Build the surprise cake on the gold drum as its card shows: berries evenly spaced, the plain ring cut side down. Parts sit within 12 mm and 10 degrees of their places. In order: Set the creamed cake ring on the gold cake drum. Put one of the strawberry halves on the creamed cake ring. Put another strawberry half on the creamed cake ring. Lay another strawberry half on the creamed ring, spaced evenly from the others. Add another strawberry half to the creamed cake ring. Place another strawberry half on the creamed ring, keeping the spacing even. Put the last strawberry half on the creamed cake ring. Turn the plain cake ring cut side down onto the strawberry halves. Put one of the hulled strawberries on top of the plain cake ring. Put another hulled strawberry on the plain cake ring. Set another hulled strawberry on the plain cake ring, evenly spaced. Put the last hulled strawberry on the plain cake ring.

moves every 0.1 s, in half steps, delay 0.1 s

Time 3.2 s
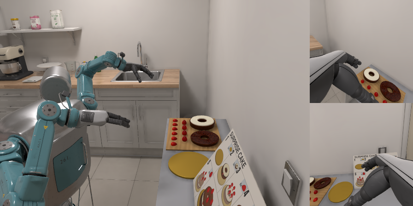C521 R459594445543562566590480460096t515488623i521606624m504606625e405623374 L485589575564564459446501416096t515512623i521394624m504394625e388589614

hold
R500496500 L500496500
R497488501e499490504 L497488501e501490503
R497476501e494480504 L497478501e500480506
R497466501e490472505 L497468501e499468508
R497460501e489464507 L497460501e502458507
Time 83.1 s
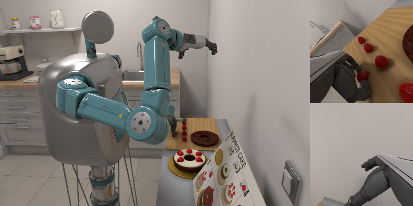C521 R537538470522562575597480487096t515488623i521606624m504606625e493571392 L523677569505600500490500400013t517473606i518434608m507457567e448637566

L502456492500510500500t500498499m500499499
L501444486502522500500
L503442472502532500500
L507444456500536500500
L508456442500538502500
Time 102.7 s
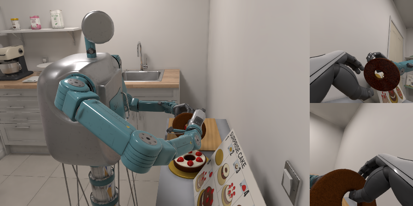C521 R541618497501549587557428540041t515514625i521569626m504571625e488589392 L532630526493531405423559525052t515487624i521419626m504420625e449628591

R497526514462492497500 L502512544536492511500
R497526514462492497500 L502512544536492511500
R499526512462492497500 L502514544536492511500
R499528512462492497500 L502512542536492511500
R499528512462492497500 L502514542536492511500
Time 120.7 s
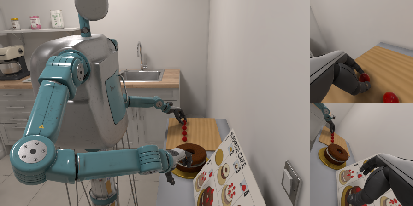C521 R516631420522594525562466571068t515505624i521589625m504589625e427578367 L541671601550580466444500417011t515470624i515431625m506456570e437615575

L500466500i501505499m500500497
L500438498500504500500
L499414494500508500500
L500400484500510500500
L500400467500510500500
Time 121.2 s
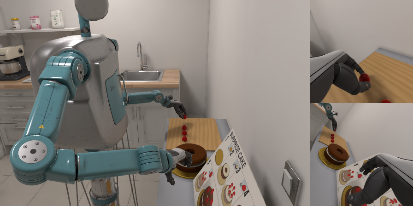C521 R516631420522594525562466571068t515505624i521589625m504589625e427578367 L541659601549580465442500418011t515470624i516432625m506456567e434614577

L503420439500510500500
L503446412500510500500
L504472394498512500500e496506476
L503490387498512500500e495504488
L501500387500512500500e498502493
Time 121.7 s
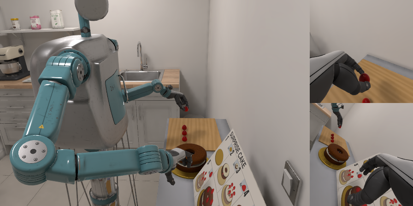C521 R516631420522594525562466571068t515505624i521589625m504589625e427578367 L542641579545580460434500425011t515470624i516432625m506456567e431615573

L501502387500510500500e504502491
L501500387500510500500e509504488
L504500386498512500500e517504488
L504500386498512500500e523504489
L503500387500512500500e532502496
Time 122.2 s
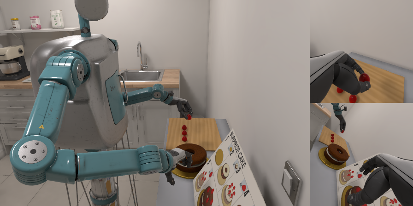C521 R516631420522594525562466571068t515505624i521589625m504589625e427578367 L542641552542580457428500431011t515470624i516432625m506456567e433616570

L501500387500512500500e537504491
L501500387498512500500e543504486
L501500387498510501500e547502479
L503498387500510502500e556498481
L503500387500512500500e566496483
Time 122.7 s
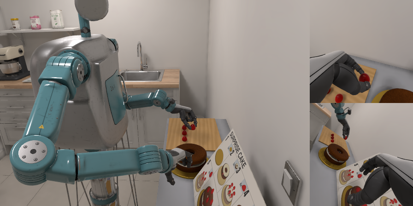C521 R516631420522594525562466571068t515505624i521589625m504589625e427578367 L543641519537580452421500439011t515470624i516432625m506456567e447617565

L501502387500512500500e572492483
L501510389500512500500e574488477
L501520395500512500500e561488463
L502540418498510501500e532494461
L502554443498508501500e513498466
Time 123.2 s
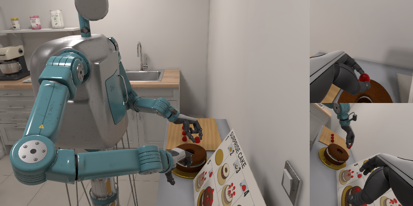C521 R516631420522594525562466571068t515505624i521589625m504589625e427578367 L544643492533580450416501446011t515470624i516432625m506456567e461615560

L499552471
L499538489500502500500
L499520498
hold
hold
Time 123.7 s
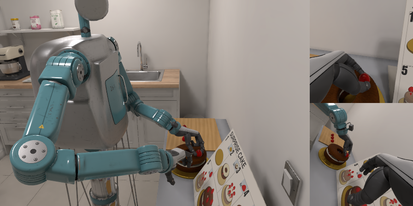C521 R516631420522594525562466571068t515505624i521589625m504589625e427578367 L544654484530580448414500450011t515470624i516432625m506456567e462615554

hold
Lt500498500i500502500
L501498502t500499500i500501500
Lt500501500i500499500
L500494500t500502500i500498500
L499478504t500502500i500497500
L499462514t500503500i500497500
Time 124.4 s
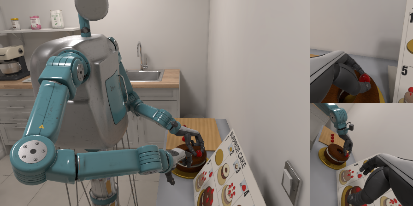C521 R516631420522594525562466571068t515505624i521589625m504589625e427578367 L544652484530580448414500450014t515472624i515430625m506456567e462615555

L496458542500496500500t500506500m500500503
L492466574500490500500t500506500m500500505e486500556
L489486594500488500500m500500506e476498570
L489504602500488500500e468496572
L489514604500486500500e464494571
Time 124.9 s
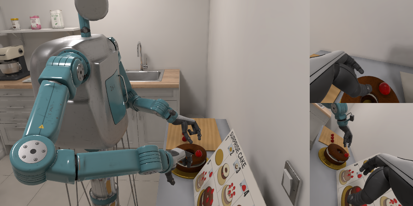C521 R516631420522594525562466571068t515505624i521589625m504589625e427578367 L542645501534580450417500444021t515478624i515427625m506456572e459615565

L491518605500486500500m500500501
L491520605502486500500m500500501
L488518606502486500500
L489518604500486500500e467476566
L489518604500486500500
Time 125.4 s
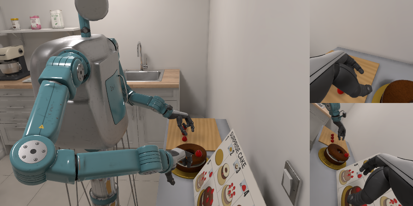C521 R516631420522594526562466571068t515505624i521589625m504589625e427578367 L539650529539580455425500434022t515479624i515427625m506456574e449612583

L491518605502486500500
L489520604501488502500
L489520604502488500500e473464553
L488518606500486500500e475464550
L489518604500486500500e475466543
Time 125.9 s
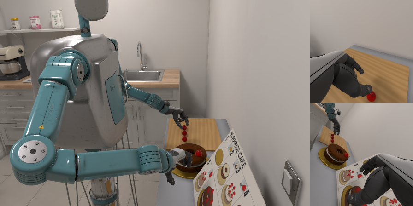C521 R516631420522594525562466571068t515505624i521589625m504589625e427578367 L536655557544581460433500426022t515479624i515427625m506456574e440604598

L489518604502486500500e478466538
L490516600502486500500
L491516595500488500500
L492514574500490500500
L495510552502492500500
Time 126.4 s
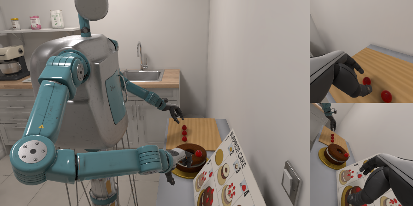C521 R516631420522594525562466571068t515505624i521589625m504589625e427578367 L533659584548581466442500418022t515479624i515427625m506456574e434595608

L498504526
hold
hold
L500500500
hold
L505510497t500503500i500497500
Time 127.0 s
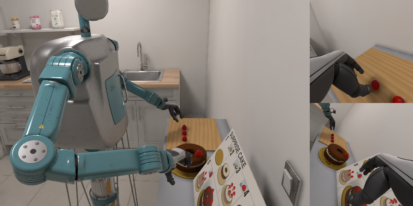C521 R516631420522594525562466571068t515505624i521589625m504589625e427578367 L533660589549581468444500417022t515479624i515427625m506456574e433593609

L513526491
L520540484e523528475
L528548480
L528544480
L520534486
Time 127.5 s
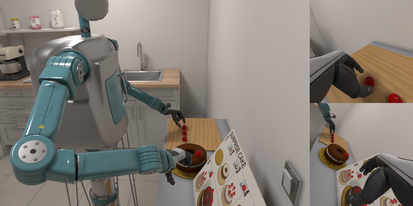C521 R516631420522594525562466571068t515505624i521589625m504589625e427578367 L537669585549581468444500417026t515482624i515424625m506456574e437599604

L510520492
hold
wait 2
Lt500494500i499505500
hold
Lt500494500i500505500
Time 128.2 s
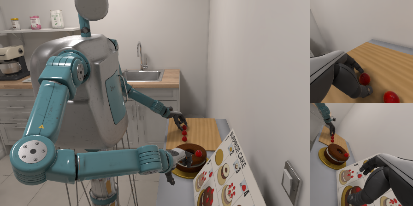C521 R516631420522594525562466571068t515505624i521589625m504589625e427578367 L539672584549581468444500417022t515479624i515427625m506456574e440603600

Lt500495500i500505500
Lt500496500i500505500
Lt500496500i500505500
Lt500499500i500501500
Lt500496499i501505499m500500499
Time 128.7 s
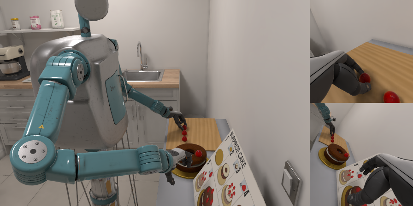C521 R516631420522594525562466571068t515505624i521589625m504589625e427578367 L539672584549581468444500417014t515473625i515432626m506456574e440603600

Lt500495499m500500497
L500498500t501494499i501507499
L500486500m500500497
L500470498m500500497
L500448498500504500500t500494499m500500497
L500422498500508502500m500500497e502454552
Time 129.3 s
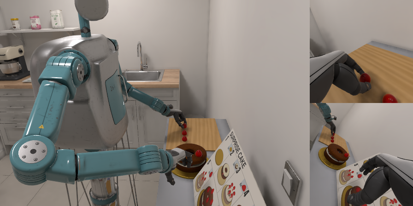C521 R516631420522594525562466571068t515505624i521589625m504589625e427578367 L539668584549581468444500417012t516473625i515434626m507456569e439602601

L501404488498512501500e508442560
L502398474500514500500e514442553
L504412450500514500500
L508436419500516500500
L508464399500516500500
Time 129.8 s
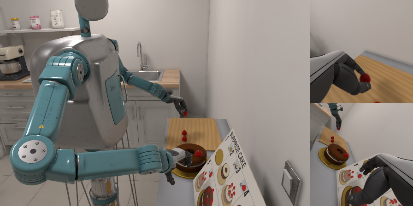C521 R516631420522594525562466571068t515505624i521589625m504589625e427578367 L540644576545581462435500424012t515472625i515434626m507456567e442590613

L509486389500514500500e531544456
L509496387498514500500
L509500387498514500500
L507500386500514500500
L508500385500514500500e537540433
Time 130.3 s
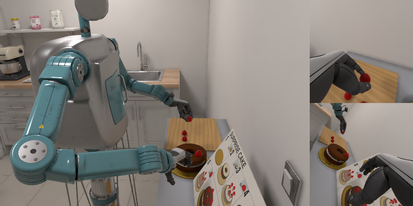C521 R516631420522594525562466571068t515505624i521589625m504589625e427578367 L542641543539581456425500434012t515472625i515434626m507456567e451603597

L508500385498516500500e539534433
L509500387498516500500e538530429
L509504389500514500500e535526424
L508512391500514500500e533522424
L505530404500514500500e523516433
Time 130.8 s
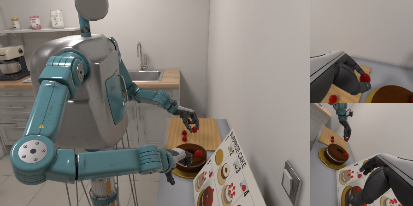C521 R516631420522594525562466571068t515505624i521589625m504589625e427578367 L545642513532581451417500444012t515472625i515434626m507456567e461611578

L505550429500512500500e512512450
L504556458500508500500e504508468
L500546482498504500500e498506483
L499528496
L498512500500500500500
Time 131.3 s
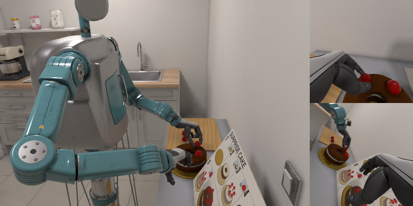C521 R516631420522594525562466571068t515505624i521589625m504589625e427578367 L546653502529581449414500450012t515472625i515434626m507456567e463613570

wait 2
Lt500497499i500503499
Lt500499500i500501500
Lt500501500i500499500
L500498500t500502500i500498500
Lt500502500i500498500
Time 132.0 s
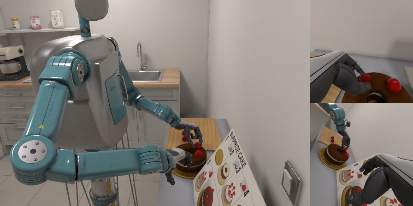C521 R516631420522594525562466571068t515505624i521589625m504589625e427578367 L546654502529581449414500450014t515473625i515433626m507456567e462613570

Lt500503500i500497500
Lt500505500i500495500m500500502
Lm500500505
Lm500500506
hold
